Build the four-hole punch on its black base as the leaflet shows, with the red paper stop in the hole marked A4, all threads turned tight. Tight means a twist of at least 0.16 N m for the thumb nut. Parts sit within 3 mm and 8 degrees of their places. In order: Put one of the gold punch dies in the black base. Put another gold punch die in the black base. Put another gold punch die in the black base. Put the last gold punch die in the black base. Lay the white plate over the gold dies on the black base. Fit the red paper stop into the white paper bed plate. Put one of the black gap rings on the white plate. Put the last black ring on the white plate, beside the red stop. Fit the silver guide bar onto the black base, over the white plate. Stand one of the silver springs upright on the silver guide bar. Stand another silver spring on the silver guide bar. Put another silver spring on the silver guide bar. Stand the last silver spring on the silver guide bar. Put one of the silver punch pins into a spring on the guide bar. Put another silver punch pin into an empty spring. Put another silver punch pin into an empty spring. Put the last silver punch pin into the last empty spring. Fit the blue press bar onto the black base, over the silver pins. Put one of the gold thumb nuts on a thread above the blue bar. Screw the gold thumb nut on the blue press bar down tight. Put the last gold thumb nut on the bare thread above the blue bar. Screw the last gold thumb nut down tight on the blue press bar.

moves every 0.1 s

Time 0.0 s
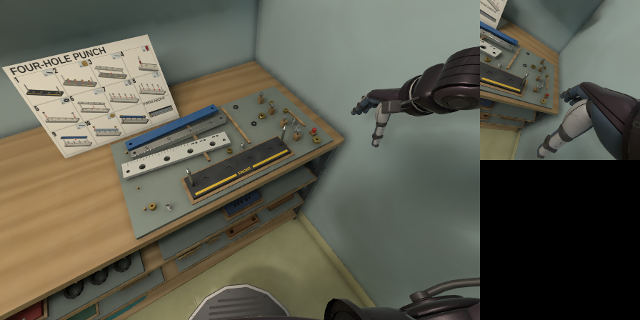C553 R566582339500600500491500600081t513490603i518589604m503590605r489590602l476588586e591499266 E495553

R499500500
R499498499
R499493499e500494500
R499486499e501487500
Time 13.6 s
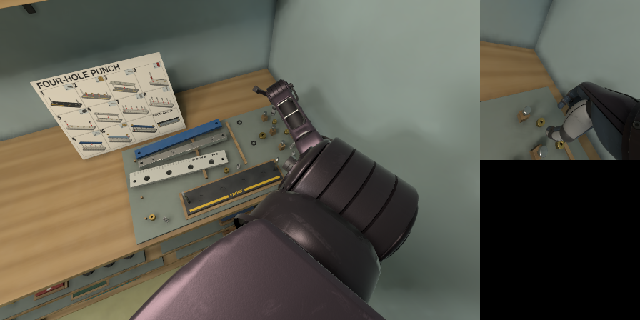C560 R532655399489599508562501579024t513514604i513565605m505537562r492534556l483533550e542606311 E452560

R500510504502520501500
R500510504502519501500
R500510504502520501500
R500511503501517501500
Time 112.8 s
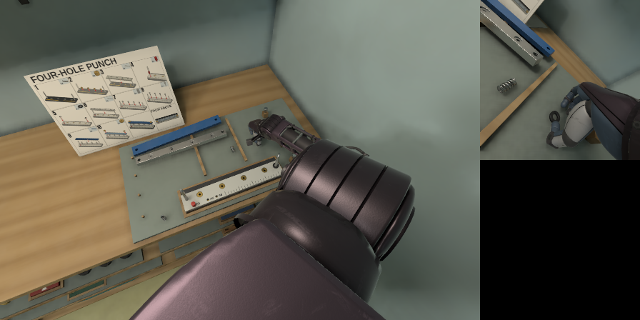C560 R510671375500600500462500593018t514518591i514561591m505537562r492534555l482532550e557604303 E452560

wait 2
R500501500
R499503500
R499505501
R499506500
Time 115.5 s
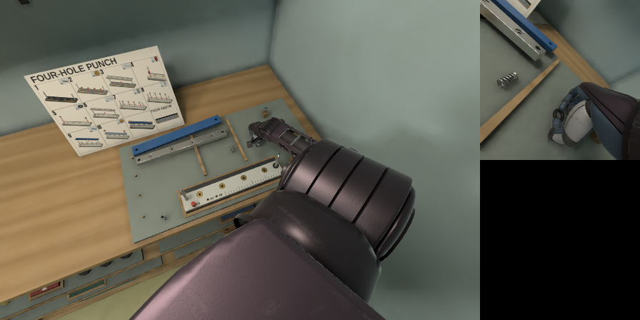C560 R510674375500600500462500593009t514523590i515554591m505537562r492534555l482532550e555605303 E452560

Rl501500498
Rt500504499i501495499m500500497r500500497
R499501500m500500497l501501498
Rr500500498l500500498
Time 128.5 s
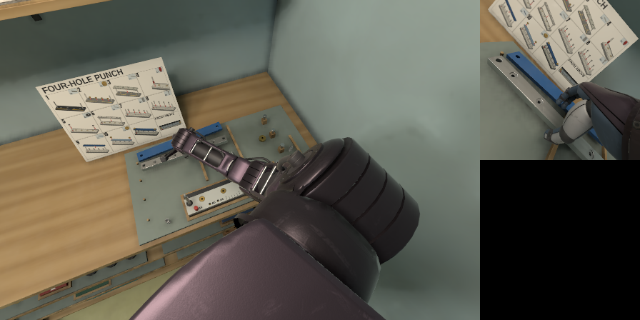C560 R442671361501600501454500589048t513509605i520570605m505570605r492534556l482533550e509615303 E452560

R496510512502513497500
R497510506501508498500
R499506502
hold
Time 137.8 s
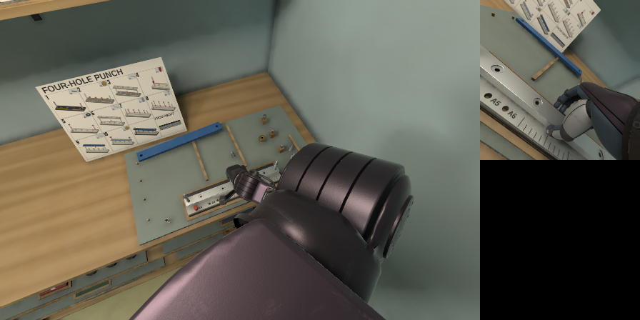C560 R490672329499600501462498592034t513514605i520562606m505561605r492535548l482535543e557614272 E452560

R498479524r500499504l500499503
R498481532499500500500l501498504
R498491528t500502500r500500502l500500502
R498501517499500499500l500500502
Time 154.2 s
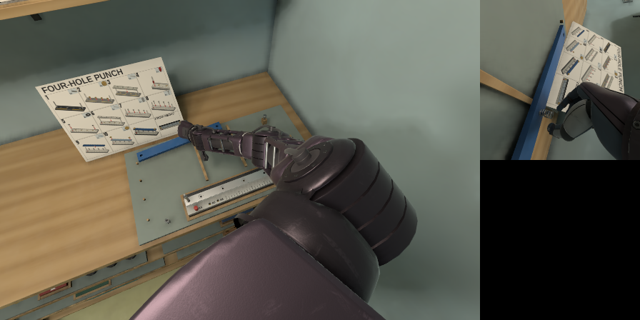C560 R447670384510569571401501513015t513520604i512558606m506536562r492534555l482533550e514603320 E452560

R500496501482500504500
R500496500481500503500
R501496501482501503500
R502496502488501502500
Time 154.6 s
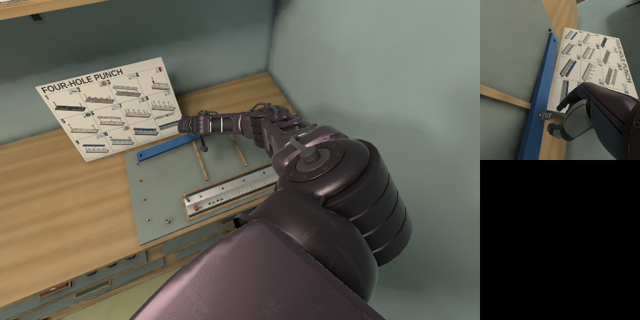C560 R447669384507585553401501512015t513520604i512558606m506536562r492534555l482533550e513593329 E452560

hold
R500499498
hold
hold
hold
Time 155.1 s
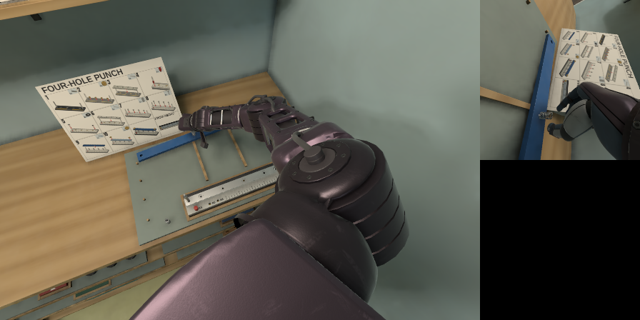C560 R448669384506587549401500513015t513520604i512558606m506536562r492534555l482533550e513591331 E452560

hold
Rt500497501i501505500m499500503
Rt500488502i500515501m499504518
Rt500478501i505524500m498523536
Rt500475499i505522499m499544538
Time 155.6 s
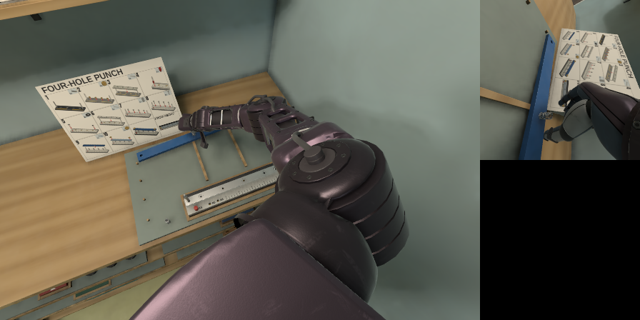C560 R448669384506587548401500513035t512509606i513573607m504540581r492534555l482533550e513591331 E452560

Rt500481497i505516497m500544524
Ri504508498m502533507
Rt500496499m502517500
Rm501508500
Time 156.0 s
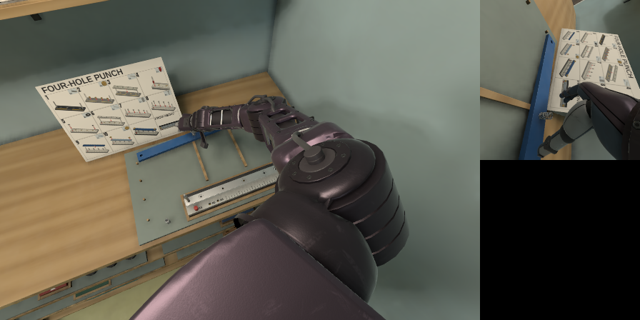C560 R448669384506587548401500513081t513490603i520589604m505588605r492534555l482533550e513591331 E452560

hold
hold
R500499499497506501500t500505501i500493501m500494500
R500498499494512501500t500512501i500485501m500488500
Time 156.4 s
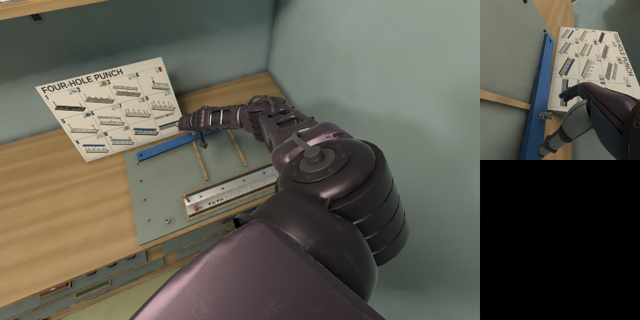C560 R448669384508588546402500518081t513492604i520585605m505587605r492534555l482533550e512591331 E452560

R500497500492515502500t500515501i500486501m500489500
R499497500492515502500t500513500i500488500m500489500
R499497500492515503500t500512500i500489500m500488500
R499498500493515503500t500513500i500489500m500488500
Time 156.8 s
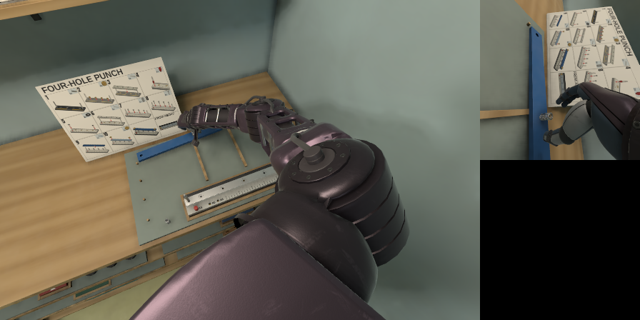C560 R448668384513593535406500535052t513507604i520570606m505574606r492534555l482533550e511592330 E452560

R501498500493515503500t500506500i500495500m500488500
R501498500493515504500t500504500i500495500m500495500
R500497500493515504500t500503500m500496500
R500498500493515504500m500499499
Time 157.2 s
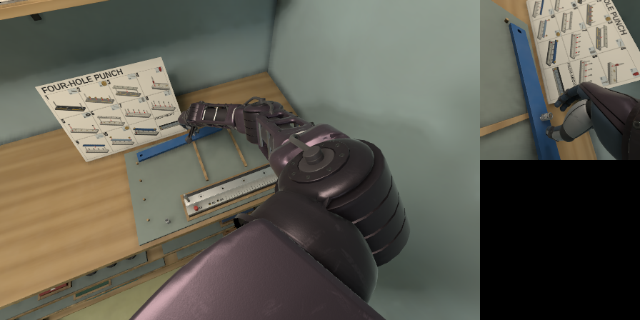C560 R448668384514596523415500553036t513515605i520562606m505564606r492534555l482533550e510592330 E452560

R500498500493514505500m500498500
R501498500494514505500t500504499i500498499m500497499
R502498500494515506500t500501500i500501500m500499500
R501498500495515506500i500501500
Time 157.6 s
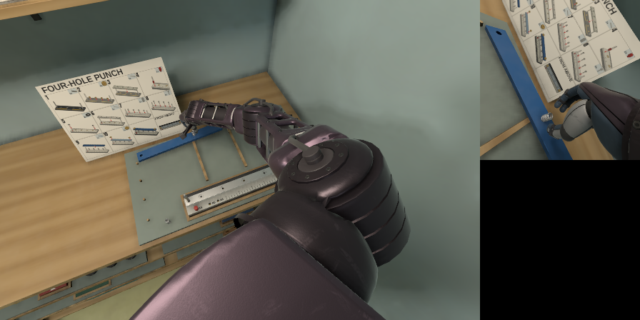C560 R448668385510599510429500571030t513518604i520561605m505561605r492534555l482533550e509593329 E452560

R501498500495515506500
R501498500495515506500
R501498500495515507500
R501498499496514507500
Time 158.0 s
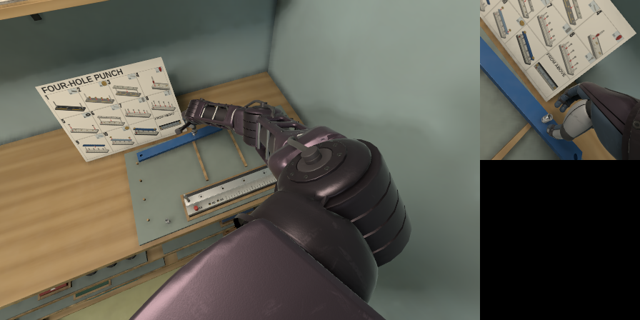C560 R448667385502600502445500584032t512517605i520562605m505561605r492534555l482533550e509594328 E452560

R501498499498509504500
R500498499499504502500
hold
R500499499500500500500
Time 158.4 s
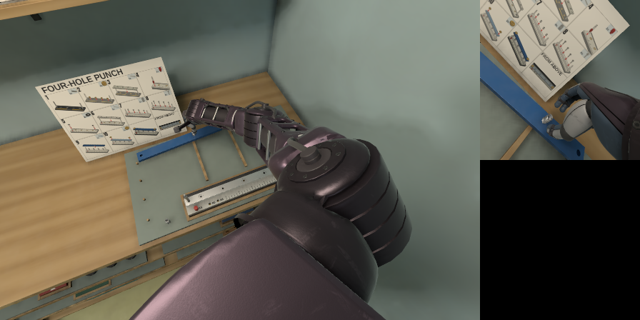C560 R448667385500600500450500587032t512517605i520562605m505561605r492534555l482533550e509595328 E452560

hold
R499503499t500512500i500488500m500489500
R498509498t500505500i500498500m500499500
R497513498t500504500i500496500m500497500
R498514498t500505500i500494500m500495500
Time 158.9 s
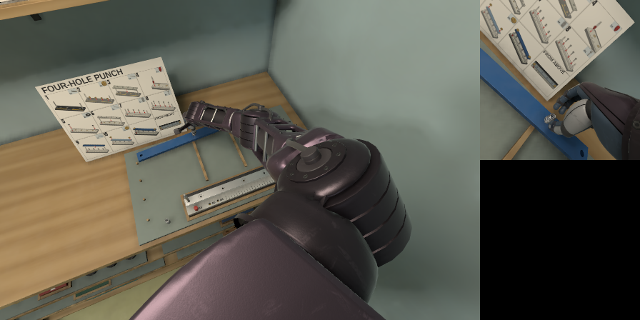C560 R448670385500600500450500587021t512524605i520557605m505557605r492534555l482533550e506595327 E452560

R499510499t500504500i500494500m500495500
R500506499t500505500i500494500m500495500
R501502499t500504499i500497499m500498499
Rt501508497i499495498m500496498r500500499l500500499
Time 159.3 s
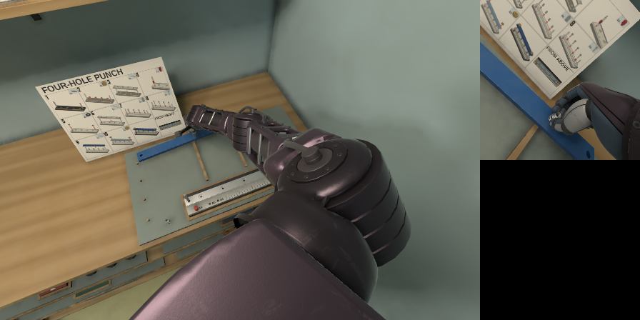C560 R448673385500600500450500587010t513528605i520550606m505551605r492534555l482533550e503596325 E452560

Rt500503499i500498499m500499499r499500500l501500500
Rt500506498i499496499m500497499r500500499l500500499
Rt501510497i499494499m500495499r500500497l500500498
Rt501512496i499493498m500494498l500500498
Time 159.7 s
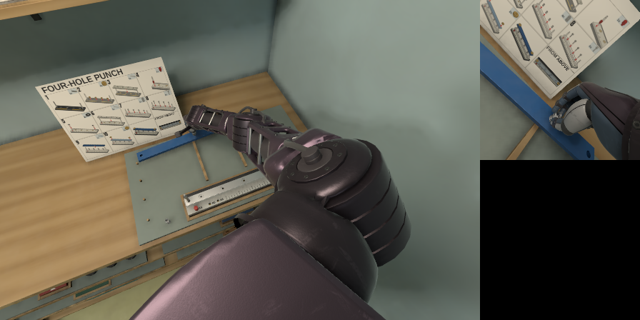C560 R448673385500600500450500587007t513530604i520549605m505550605r492534554l482533549e503596325 E452560

Rl501500498
Rt501509497i499495498m500496498r500500498l501501498
Rt501507498i499497499r500500498
Rt501505498i499498499m500498499r500500498l500500498
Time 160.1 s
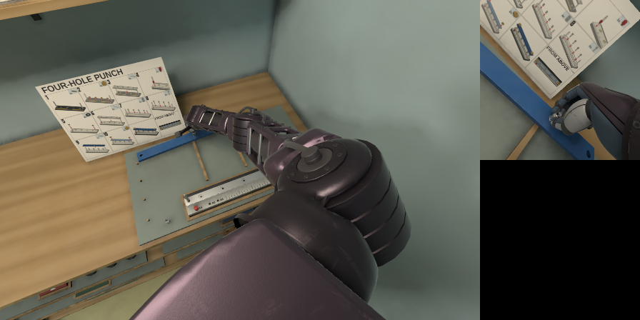C560 R448673385500600500450500587006t513530604i520548605m506550605r492534551l483534546e503596325 E452560

R500497499t500504499r500500498l500500498
R500493498i499498499r500501499
R502486495t500505499i499497499
R506480489500501500500t501507498m499497499r499501499l500501500e531496509
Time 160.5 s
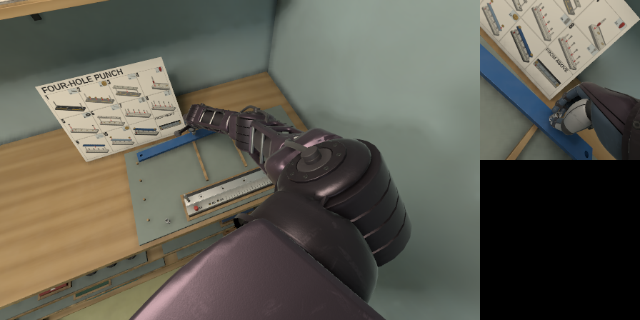C560 R448671384500600500450500587007t513530604i520548605m506550605r492534550l482534544e506596326 E452560

R514480474500502500500
R522484458500502501500t500506498r500501499l500501500
R527489449500503502500t500505499
R528492447500503502500
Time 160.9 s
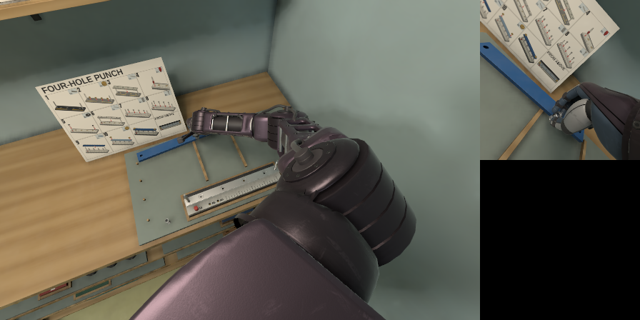C560 R455665371499600501453499588007t513530604i520548605m505550605r492535549l482535544e526596327 E452560

R527495446500503501500
R527496446500503501500t500504499i500498500m501498500r500500501e539500490
R527496447500503501500t500503499m501499500l500499501e535498490
R528497447500503501500t500502500i500499500r500499502l500499502e532498488
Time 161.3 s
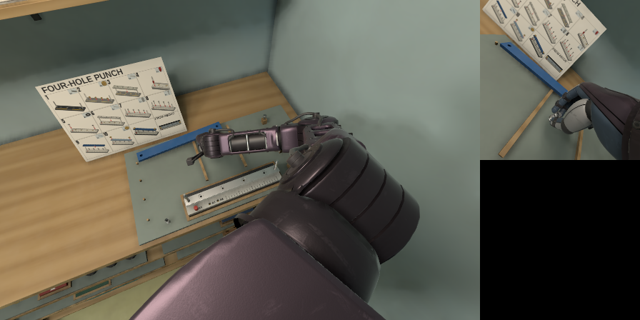C560 R466662351497600502456497590007t513530604i520549606m505551605r492535549l482535544e541597323 E452560

R528496447500503501500t500501499m500499499e529499486
R528497447500503501500r500499502l500499502e527500485
R526498450500503501500t500501499r500500502e524501484
R523501454500503500500t500501500l500500502e519502484
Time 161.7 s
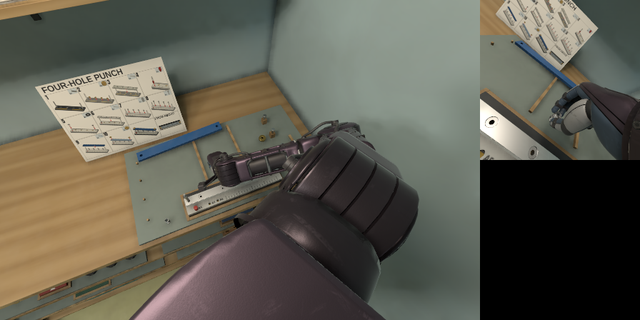C560 R475661334495600502460496591008t513529604i520548606m505551605r492534551l482533547e552596317 E452560

R516505468500502500500t500504499
R509510480t500507498i499498499m500498499r500500499l501500499
R503511492r500500498l501500498
R500509497t500505499
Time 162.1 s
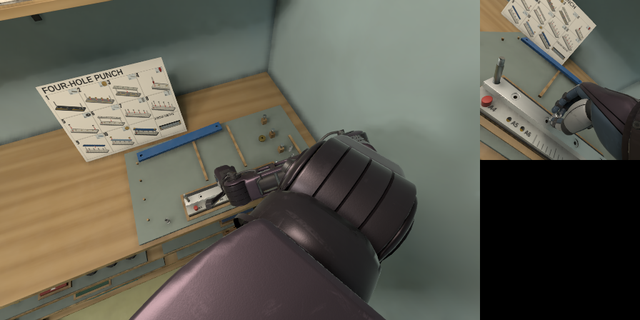C560 R481664323495600502462496592007t512530604i520548605m505551605r492534551l482533547e555598313 E452560

Ri500497499m500497499
Rt501506499m500496499r499501498l500501499
Rt501506498
Rt501505498m500497499l500501499
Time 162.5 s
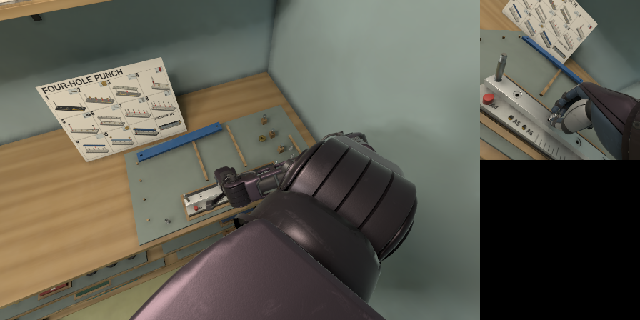C560 R481665322495600502462496592007t513530604i520548605m506550605r491535549l482534545e555599313 E452560

Rt500503499i499498499m500498499
Rt500502500i499499500r500500501l500500501
Rm500499500r500499502l500499501
R499500500
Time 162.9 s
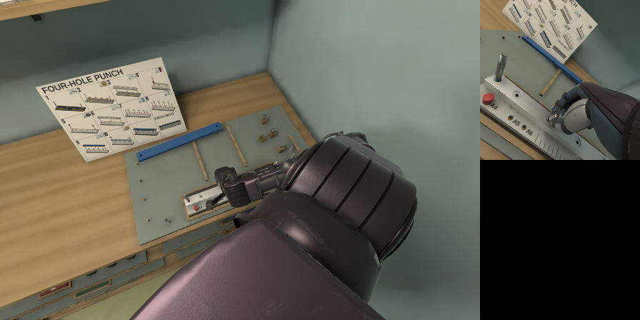C560 R481665322495600502462496592008t513529605i520549605m506550605r491535550l482534546e555599313 E452560

R499501500l501499501
Rt500502499r500500501
R499500500t500501499i500499499r500500502l501500501
Rm500499499l500500501
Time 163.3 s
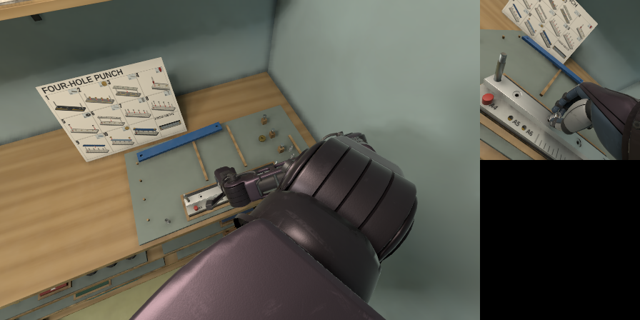C560 R481665323495600502462496592008t513529605i520549606m506551605r491534551l482533547e555599313 E452560

Rl500500502
R499501499t500503499r500500501
R499503500t501507498i499498500m499497499l501500500
R499504500t501511497i499495499m499495498r500500498l500500498
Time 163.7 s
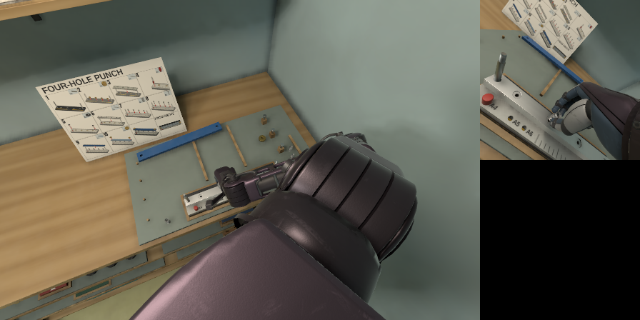C560 R481665323495600502462496592008t513529604i520549605m506551605r491534553l482533548e555599312 E452560

R499504500t501512497l501500498
R499504499t500509497l500500498
R499503499t500507498m500496499r500500498l501501498
Rt500504499i499497499m500497499r500500498
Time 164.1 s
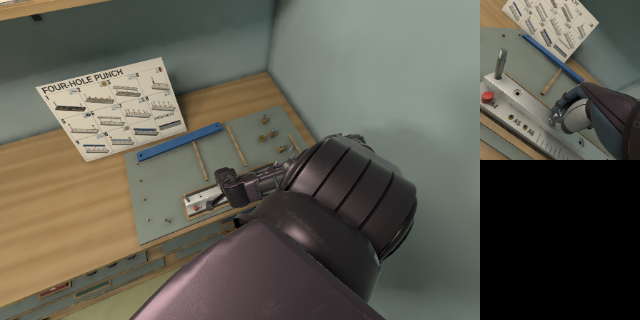C560 R481667323495600502462496592006t513531604i520548605m505550605r492534551l482533546e555600312 E452560

Rt500502499i499498499m501498499r500501498l500501499
Rt499502499i500499499r500501499
Rt499501500i500499500m500499500r500500501l500500501
Rm500499500r500500502l500499502
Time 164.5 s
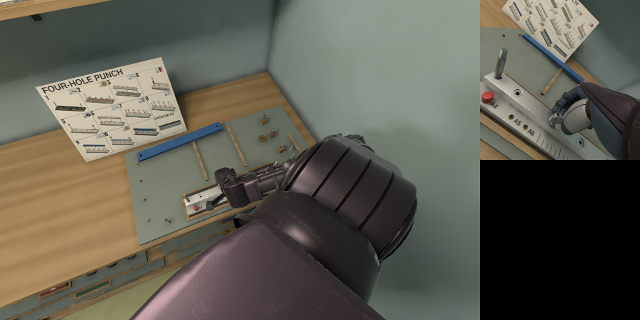C560 R481667323495600502462496592008t512529604i520548605m505550605r492535549l482534545e555600312 E452560

Rl500500501
Rt500501499i500500499m500499499r500500499
Rt500499499i500501499m500501499l500500499
Rt500497500i500504500m500503500l500500499
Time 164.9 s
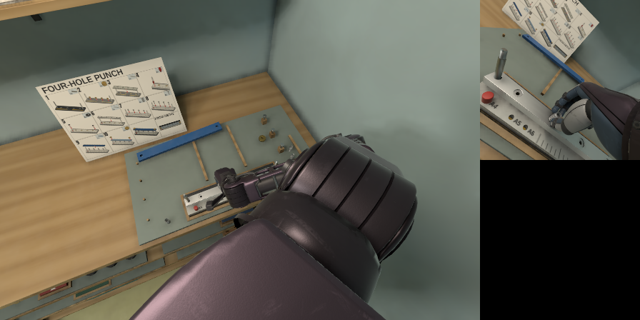C560 R481667323495600502462496592009t512528604i520548605m505551605r492535550l482534546e555600312 E452560

Rt500495500i500506500m500505500
Rt501489500i500512500m500511500r500500502l500500501
Ri500510500m500508500r500499504l501499503
hold
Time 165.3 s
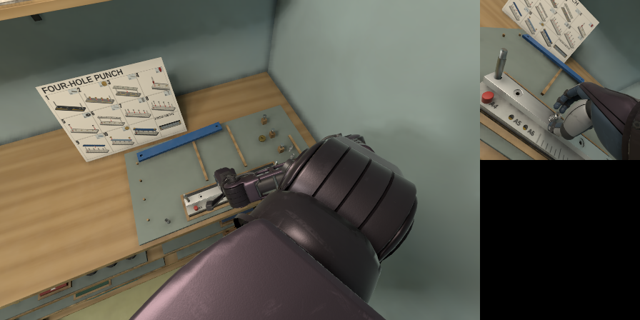C560 R481667323495600502462496592028t513519604i520559605m505560605r492534551l482534546e555600312 E452560

Rr500500504l501499503
Rr500500502
Rr500500502
R499499499l500500501
R499496499
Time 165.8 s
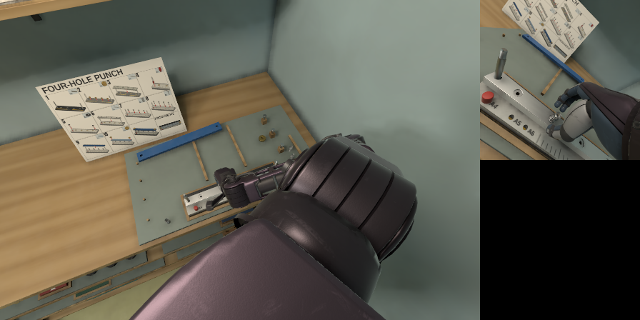C560 R481667323495600502462496592032t513517604i520561605m505561605r492534555l482533549e555600312 E452560

R498489496
R496482490500499500500
R491485475500496499500
R485493459500492499500
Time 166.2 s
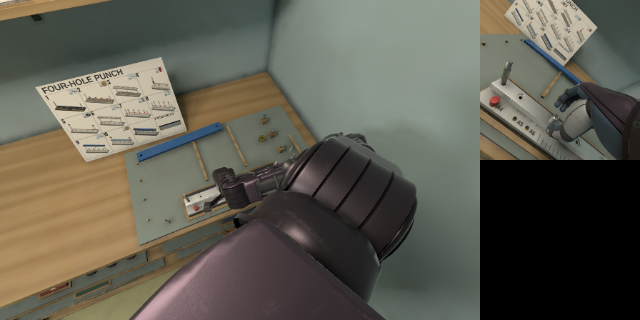C560 R479662319495600502460496592032t513517604i520561605m505561605r492534555l482533550e555600312 E452560

R481501449500490499500e490526472
R479505447500490499500e491531458
R475507450499491498500e488533448
R469508457499491498500e482531446
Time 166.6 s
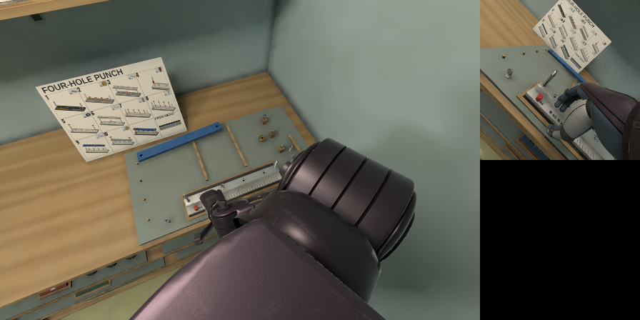C560 R473663302496600501450497586032t513517604i520561605m505561605r492534555l482533550e551611297 E452560

R459509473500491499500e472527454
R450509489500490499500e463523462
R444508502500490499500e456519472
R444508507500490499500e453513487
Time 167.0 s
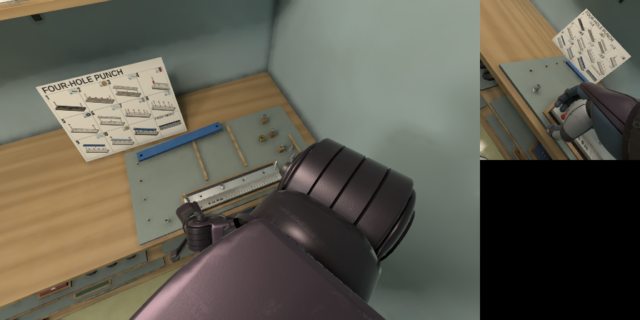C560 R454667293499600500438499578032t513517604i520561605m505561605r492534555l482533550e537621282 E452560

R448509508500491499500e454508502
R455509508500492499500
R469511506
R482511503500497500500e483498509
